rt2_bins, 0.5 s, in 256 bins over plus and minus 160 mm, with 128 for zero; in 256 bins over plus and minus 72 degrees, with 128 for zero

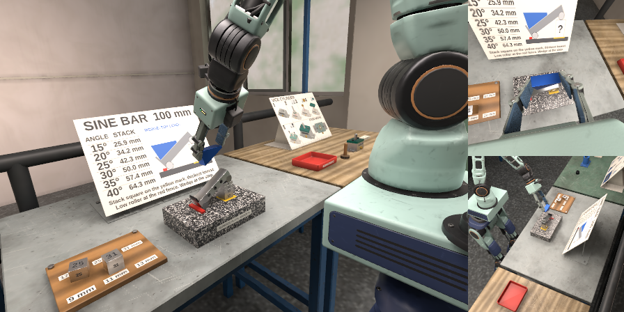R 441 106 216, 63 -24 -74, -2 -96 29, 65. Base. Camera -70 495 375, 71 -65 -28, -69 -73 -5

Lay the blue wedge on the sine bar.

0 130 148 82 127 126 130 152 128 128 128
